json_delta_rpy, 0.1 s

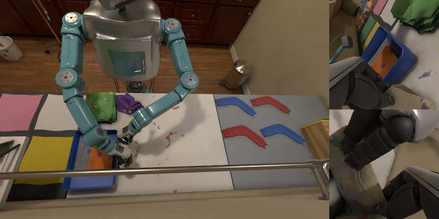R 695 8 104, 49 1 -87, 7 100 5, 0, tips 16 36 124, 21 53 126, 5 48 126. L 582 11 103, 29 8 -95, -12 99 5, 0, tips 14 -34 125, 21 -48 125, 5 -49 127. Base. Camera 790 133 905, -44 9 -89, 4 100 9

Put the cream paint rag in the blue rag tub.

{"base": {"forward": 0.4, "left": -4.7, "turn_left": 0.0}}
